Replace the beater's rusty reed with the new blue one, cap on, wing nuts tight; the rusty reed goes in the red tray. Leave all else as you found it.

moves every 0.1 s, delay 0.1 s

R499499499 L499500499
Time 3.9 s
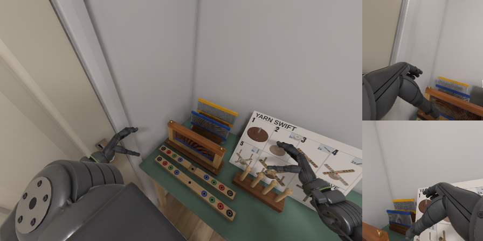C543 R585608319436539566552458574081t513490603i518589604m503590605r489590602l476588586e611593200 L457604331583540538520543412080t513510603i518411604m503411605r489410602l476412586e420597220 E540543

R500497499 L499497499
R500492499e500492500 L499492499e500492500
R500484500e500483500 L500484500e500484500
R499475500e500476500 L500476500e500476500
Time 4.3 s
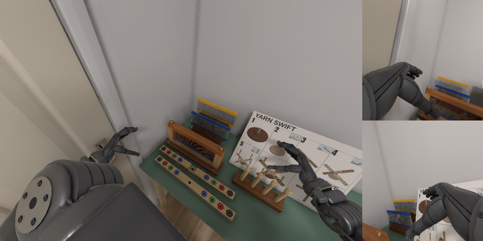C543 R585607319436539566552458575081t513490603i518589604m503590605r489590602l476588586e611593200 L457603331583540538520543412080t513510603i518411604m503411605r489410602l476412586e420597220 E540543

R499469499e500474500 L500469499e498471500
R499468499e500474499 L499468499e497471500
R499471499e500475499 L499471499e498473500
R499474499e500475500 L499474499e500475500
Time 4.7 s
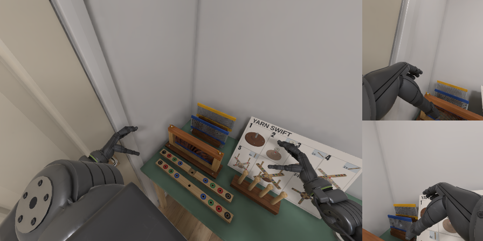C543 R585606319436539566552458575081t513490603i518589604m503590605r489590602l476588586e611594199 L457602331583540538520542412080t513510603i518411604m503411605r489410602l476412586e419597220 E540543

R499474499e500475500 L500475500e500475500
R500474500e500474500 L500474500e500475500
R500474500e500474500 L500475500e500475500
R499474500e500474500 L499475499e501475500
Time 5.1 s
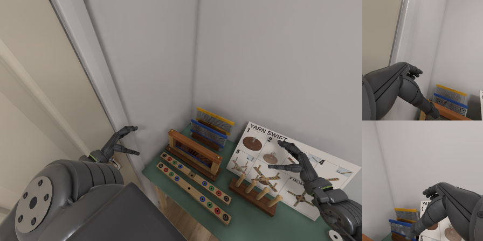C543 R585606319436539566552458575081t513490603i518589604m503590605r489590602l476588586e611594199 L457602331583540538520543412080t513510603i518411604m503411605r489410602l476412586e419597220 E540543

R499476499e500474500 L499476499e502476500
R499481499e500475501 L499480499e505479499
R500488499 Le504486500
hold
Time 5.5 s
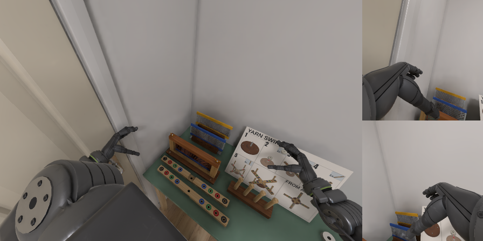C543 R585607319436539566552458574081t513490603i518589604m503590605r489590602l476588586e611594200 L457603331583540538520543412080t513510603i518411604m503411605r489410602l476412586e420598220 E540543

hold
hold
E499500
E486505
E459516
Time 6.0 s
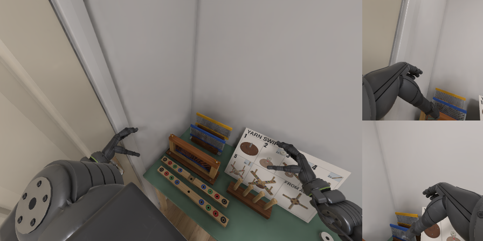C543 R585608319436539566552458575081t513490603i518589604m503590605r489590602l476588586e611592200 L457604331583540538520543412080t513510603i518411604m503411605r489410602l476412586e420597220 E540543

E428527
E407535
E406535
E428527
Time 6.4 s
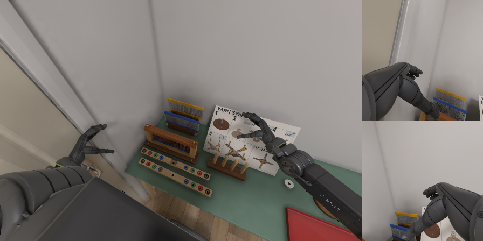C550 R555606341420539545528458586081t513490603i518589604m503590605r489590602l476588586e614590234 L429602315568540561545543421080t513510603i518411604m503411605r489410602l476412586e426595198 E523550

hold
hold
hold
hold
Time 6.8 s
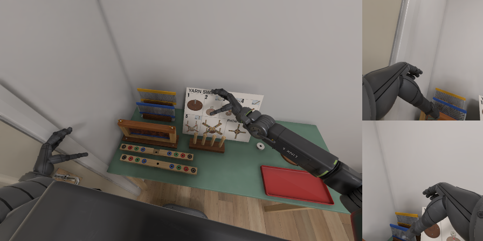C554 R533604350412539528511458590081t513490603i518589604m503590605r489590602l476588586e611589257 L414601301555540573559543431080t513510603i518411604m503411605r489410602l476412586e434593186 E512554

L500499499
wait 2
L503504504499500502500
L506511510497501505500
L512521520495502510500
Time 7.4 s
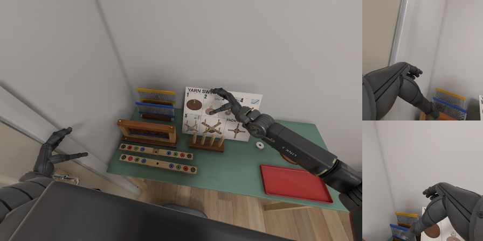C554 R533604351412539528511458590081t513490603i518589604m503590605r489590602l476588586e611589258 L415602302555543572558543431080t513510603i518411604m503411605r489410602l476412586e432593186 E512554

L515529527492503513500
L518530529492504514500e438484520
L518528527493504514500e471510523
R499500499 L517526525494503513500e506536526
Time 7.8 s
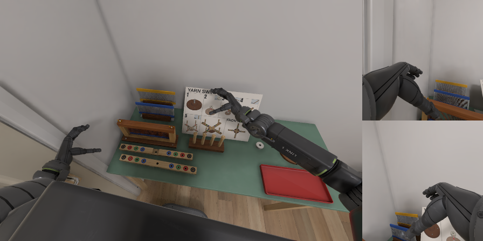C554 R533604350412539528511458590081t513490603i518589604m503590605r489590602l476588586e611589258 L420611311550555566550544425080t513510603i518411604m503411605r489410602l476412586e418590190 E512554

L518527528493502515500e529552532
L520528532492502518500e528550537
L521524534493503520500e518540540
L520520533495504521500e507530538
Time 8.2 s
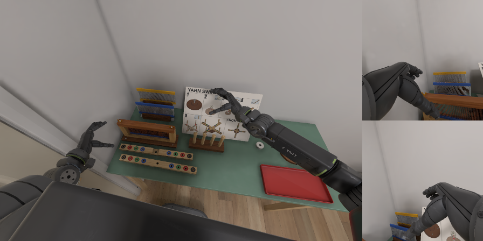C554 R533604350412539528511458590081t513490603i518589604m503590605r489590602l476588586e611589257 L427623323539571559537547420080t513510603i518411604m503410605r489410602l476412586e423608204 E512554

L519515532496504522500e503524537
L519513530497505522500e500520536
L520511530498505522500e503518537
L521511530498505521500e507518537
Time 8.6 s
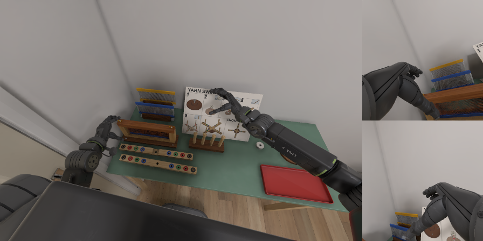C554 R533604350412539528510458590081t513490603i518589604m503590605r489590602l476588586e611589257 L433628333525580554521550416080t513510603i518411604m503410605r489410602l476412586e424614214 E512554

L520511530498504521500
L519511528498504519500
L515509522498504516500
L511506515499503511500
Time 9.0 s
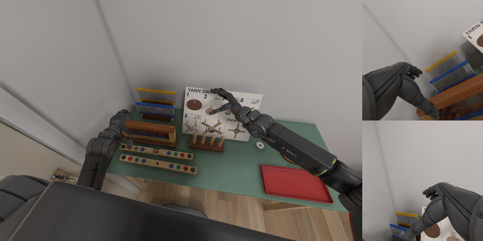C554 R533604350412539528511458590081t513490603i518589604m503590605r489590602l476588586e611589257 L439633343507586551504551414080t513510603i518411604m503410605r489410602l476412586e427620226 E512554

L506503508499502506500
hold
L500499500500500501500
hold
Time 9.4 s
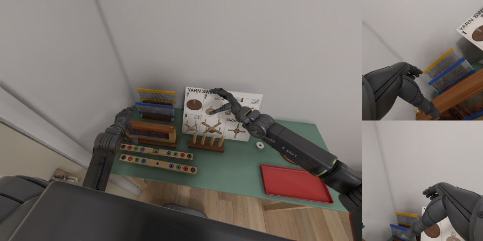C554 R533604350412539528510458590081t513490603i518589604m503590605r489590602l476588586e611589257 L441634347501587550498550413080t513510603i518411604m503410605r489410602l476412586e429622232 E512554

hold
hold
R499498498499500502500
R496497495495500508500
R491494491490499518500
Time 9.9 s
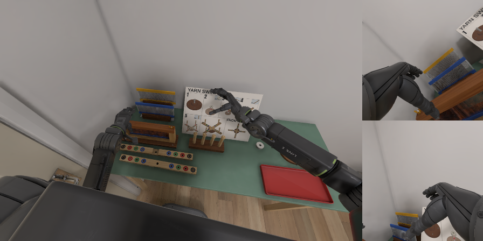C554 R533604350412538528511459591081t513490603i518589604m503590605r489590602l476588586e611589257 L441634347501587550499550413080t513510603i518411604m503410605r489410602l476412586e429622232 E512554

R487490487483499530500
R484486484476499541500e494512494
R484484482469498552500e492517491
R487482482462497562500e491519489
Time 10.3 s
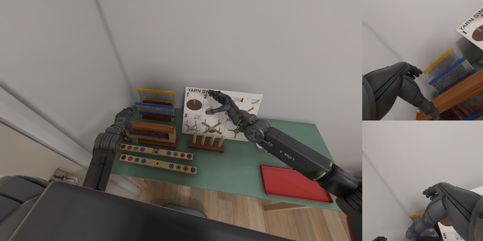C554 R528599346403508522521487597081t513490603i518589604m503590605r489590602l476588586e610591255 L441634347501587550499550413080t513510603i518411604m503410605r489410602l476412586e429622232 E512554

R492483483456496571500e491519487
R499486484451496579500e490520485
R505493486447496585500e489521482
R509504488444496590500e487522480
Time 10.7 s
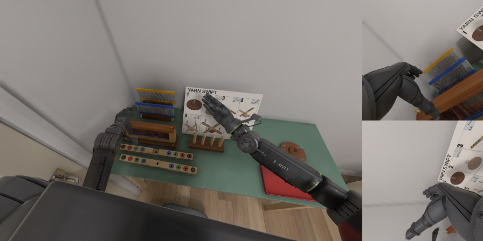C554 R527592340426442533498551586081t513490603i518589604m503590605r489590602l476588586e607598251 L441634347501587550499550413080t513510603i518411604m503410605r489410602l476412586e429622232 E512554

R512516488442496594500e486522477
R511529486442498597500e485522475
R507539481443500597500e485521474
R500546476444503596500e485519473
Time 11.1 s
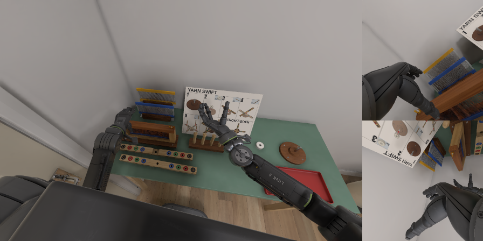C554 R534600337511449585418543536081t513490603i518589604m503590605r489590602l476588586e602607241 L441634347501587550499550413080t513510603i518411604m503410605r489410602l476412586e429622232 E512554

R493548470446505592500e485516473
R487547465449508587500e486514473
R481542461452510580500e487512474
R478536460456512572500e488510476
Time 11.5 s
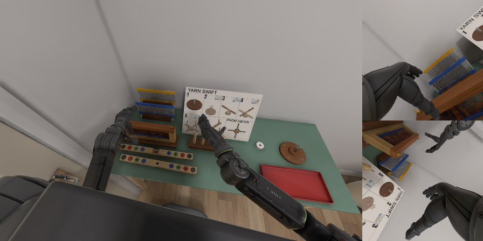C554 R531620326528537589415467541081t513490603i518589604m503590605r489590602l476588586e597613231 L441634347501587550499550413080t513510603i518411604m503410605r489410602l476412586e429622232 E512554

R477528461460513563500e489508478
R479521464465513553500e491506481
R482515469471511542500e493505484
R485510475478509532500e495503488
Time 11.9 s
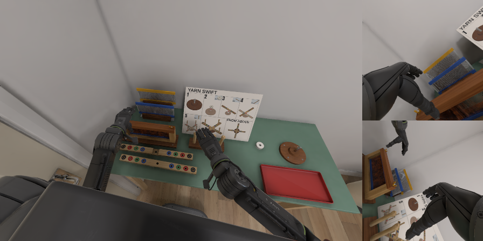C554 R523629314500579562452446569081t513490603i518589604m503590605r489590602l476588586e594615225 L441634347501587550499550413080t513510603i518411604m503410605r489410602l476412586e429622232 E512554

R490506483485506521500
R495502491492503511500
R498501496
R500500498499500501500
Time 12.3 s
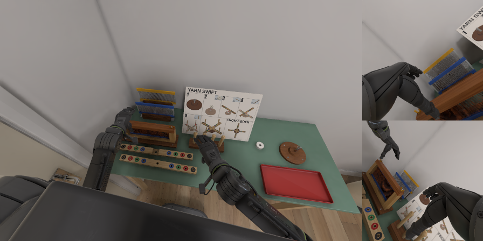C554 R519632308483586547470450581081t513490603i518589604m503590605r489590602l476588586e593616222 L441634347501587550499550413080t513510603i518411604m503410605r489410602l476412586e429622232 E512554

hold
R500499499
hold
B502498505
B508492517
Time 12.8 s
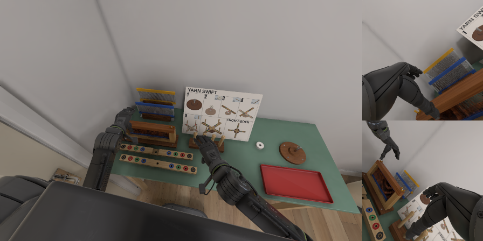C554 R519632308483587547470450581081t513490603i518589604m503590605r489590602l476588586e593616222 L441634347501587550499550413080t513510603i518411604m503410605r489410602l476412586e429622232 E512554

B515485534
L503500501 B522478549
B527474560
B530471566
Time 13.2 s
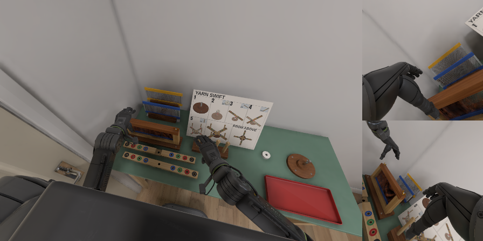C554 R520632308483587547470450581081t513490603i518589604m503590605r489590602l476588586e593616222 L442634347501586550499550414080t513510603i518411604m503410605r489410602l476412586e430622233 E512554

B530471568
B528473563
B524477554
B518482541
